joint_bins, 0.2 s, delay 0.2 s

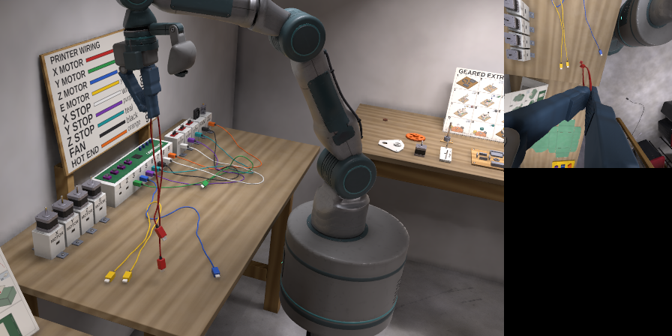R joints -39 22 60 7 104 -44, 424 355 1287, -16 2 -99, -98 10 16, 0. Torso joints 155. Base. Camera -115 1342 1701, 26 -86 -43, -94 -33 7

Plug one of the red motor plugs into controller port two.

128 128 129 128 127 128 1 129 128 128 128
